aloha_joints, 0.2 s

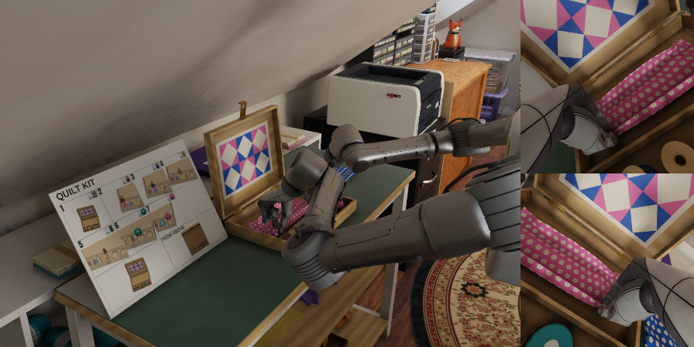R joints 39 56 -51 102 39 -64 55, 684 -316 30, -7 1 -100, 100 -1 -7, 0, tips 18 48 134, 17 62 135, 7 49 68, -11 47 60. L joints 57 6 -61 77 21 -84 72, 682 -109 30, -7 0 -100, -100 0 7, 0, tips 17 -42 135, 18 -57 136, 7 -49 68, -11 -47 60. Torso joints 677. Base. Camera 30 950 738, 51 -76 -40, -83 -56 0
[0.989, 0.101, -1.062, 1.336, 0.364, -1.473, 1.256, 0.00, 0.017, -0.042, 0.135, 0.018, -0.057, 0.136, 0.007, -0.049, 0.068, -0.011, -0.047, 0.060, 0.683, 0.972, -0.889, 1.778, 0.673, -1.125, 0.958, 0.00, 0.018, 0.048, 0.134, 0.017, 0.062, 0.135, 0.007, 0.049, 0.068, -0.011, 0.047, 0.060, 0.677, 0.000, 0.000, 0.000]

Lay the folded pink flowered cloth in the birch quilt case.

[0.988, 0.101, -1.062, 1.336, 0.364, -1.473, 1.256, 0.00, 0.021, -0.076, 0.118, 0.025, -0.023, 0.118, 0.007, -0.048, 0.068, -0.011, -0.046, 0.061, 0.683, 0.972, -0.890, 1.778, 0.673, -1.125, 0.958, 0.00, 0.021, 0.078, 0.119, 0.023, 0.031, 0.120, 0.007, 0.049, 0.069, -0.011, 0.046, 0.061, 0.677, 0.000, 0.000, 0.000]
